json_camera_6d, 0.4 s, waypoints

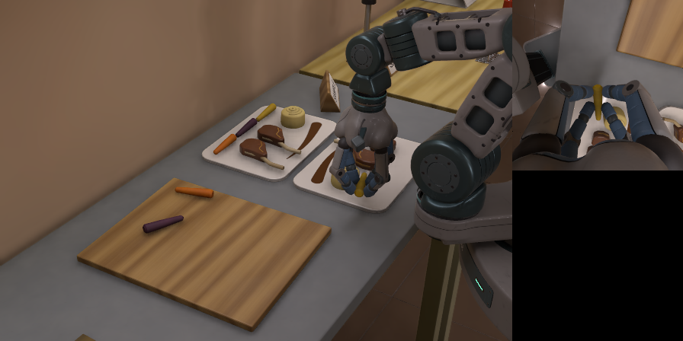R 196 22 1297, 1 85 52, -47 -46 75, 25, tips 0 -22 157, 23 0 157, 0 22 157, -20 0 157. Base. Camera 772, -1 -85 -53
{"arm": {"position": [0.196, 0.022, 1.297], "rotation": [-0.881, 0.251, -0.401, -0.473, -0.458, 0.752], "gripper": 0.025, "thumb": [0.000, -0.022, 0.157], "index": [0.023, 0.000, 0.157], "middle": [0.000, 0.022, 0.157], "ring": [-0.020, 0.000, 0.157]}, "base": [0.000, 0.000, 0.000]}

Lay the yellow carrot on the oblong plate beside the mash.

{"arm": {"position": [0.228, 0.022, 1.335], "rotation": [-0.972, 0.131, -0.195, -0.235, -0.509, 0.828], "gripper": 0.011, "thumb": [0.000, -0.020, 0.157], "index": [0.018, 0.002, 0.156], "middle": [-0.001, 0.019, 0.156], "ring": [-0.016, 0.001, 0.156]}, "base": [0.000, 0.000, 0.000]}
